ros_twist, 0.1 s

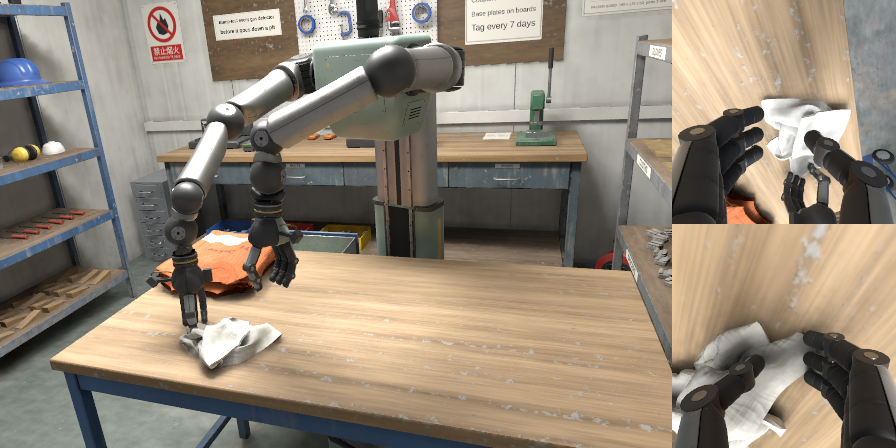R 685 -118 829, 10 8 -99, -61 -78 -12, 38, tips 0 -29 145, 23 28 146, 0 27 146, -23 28 146. L 611 95 963, 14 -1 -99, 99 -7 14, 41, tips 0 30 145, 23 -28 147, 0 -29 147, -23 -29 147. Base. Camera 1296 900 1449, -71 -62 -33, -63 77 -8

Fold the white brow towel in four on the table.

right_twist: {linear: {x: 0.003, y: 0.000, z: -0.027}, angular: {x: 0.00, y: 0.00, z: 0.00}}
right_gripper: {position: 0.038}
right_thumb: {thumb_x: 0.000, thumb_y: 0.000, thumb_z: 0.000}
right_index: {index_x: 0.000, index_y: -0.012, index_z: 0.000}
right_middle: {middle_x: 0.000, middle_y: 0.000, middle_z: 0.000}
right_ring: {ring_x: 0.000, ring_y: -0.012, ring_z: 0.000}
left_twist: {linear: {x: 0.000, y: 0.000, z: 0.000}, angular: {x: 0.00, y: 0.00, z: 0.00}}
left_gripper: {position: 0.041}
left_thumb: {thumb_x: 0.000, thumb_y: 0.000, thumb_z: 0.000}
left_index: {index_x: 0.000, index_y: 0.000, index_z: 0.000}
left_middle: {middle_x: 0.000, middle_y: 0.000, middle_z: 0.000}
left_ring: {ring_x: 0.000, ring_y: 0.000, ring_z: 0.000}
cmd_vel: {linear: {x: 0.000, y: 0.000}, angular: {z: 0.00}}
